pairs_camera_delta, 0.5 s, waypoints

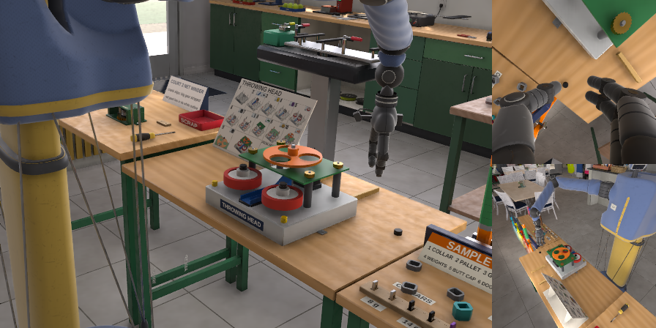R 380 2 1641, -3 93 37, 13 -36 92, 45, tips 0 -34 176, 15 33 178, -15 33 178. Base. Camera 1548, 3 -93 -36

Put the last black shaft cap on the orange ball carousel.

position x=+62 y=+104 z=+0 rotation rx=+0.0 ry=-11.7 rz=-4.6 grip=-1 thumb thumb_x=+0 thumb_y=+0 thumb_z=+0 index index_x=+0 index_y=+0 index_z=+0 middle middle_x=+0 middle_y=+0 middle_z=+0 | base forward=+0 left=+0 turn_left=+0.0
